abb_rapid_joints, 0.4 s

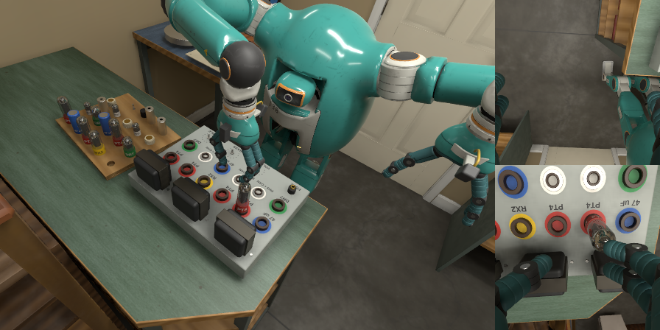R joints 119 28 -82 74 109 -87 -20, 480 59 194, 1 3 -100, 0 100 3, 47, tips 0 -33 145, 12 32 147, -12 32 147. L joints 100 107 -64 114 -64 104 -56, 342 401 273, 0 0 -100, 0 -100 0, 126, tips 0 75 145, 12 -74 147, -12 -74 147. Torso joints 467. Base. Camera 824 298 650, -59 -35 -73, -61 79 11
T_ROB_R: MoveAbsJ [118.8,28.4,-82.4,74.3,109.4,-87.0,-19.6], vmax, fine, tool0;
T_ROB_R: g_MoveTo 47.1;
T_ROB_R: Set_thumb [0.0,-32.5,145.0];
T_ROB_R: Set_index [11.5,31.6,146.6];
T_ROB_R: Set_middle [-11.5,31.8,146.6];
T_ROB_L: MoveAbsJ [100.5,107.4,-63.9,113.7,-64.4,103.7,-56.0], vmax, fine, tool0;
T_ROB_L: g_MoveTo 126.1;
T_ROB_L: Set_thumb [0.0,75.1,145.4];
T_ROB_L: Set_index [11.5,-74.0,146.6];
T_ROB_L: Set_middle [-11.5,-74.0,146.6];
Set_torso [466.6];
Set_base [0.0,0.0,0.0];

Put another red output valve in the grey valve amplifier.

T_ROB_R: MoveAbsJ [114.6,43.7,-82.2,87.0,107.7,-87.0,-22.9], vmax, fine, tool0;
T_ROB_R: g_MoveTo 47.9;
T_ROB_R: Set_thumb [0.0,-32.6,145.9];
T_ROB_R: Set_index [11.5,31.7,146.5];
T_ROB_R: Set_middle [-11.5,31.8,146.5];
T_ROB_L: MoveAbsJ [100.6,107.5,-63.8,113.7,-64.3,103.8,-56.0], vmax, fine, tool0;
Set_torso [465.8];
Set_base [-0.2,0.0,0.0];
